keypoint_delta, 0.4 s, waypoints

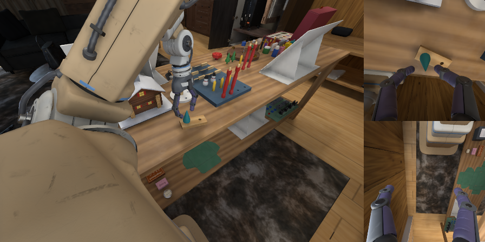R 370 232 -40, 0 100 0, -57 0 82, 126, tips 0 -74 146, 0 74 147. L 17 365 414, 12 99 -12, 71 0 71, 41, tips 0 29 146, 0 -29 147. Base. Head 55 45. Camera 443, 0 71 70, 100 0 0

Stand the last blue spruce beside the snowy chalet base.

R500500500i500500500 L499542502505499503499500496t500500500i500500500 B500500500
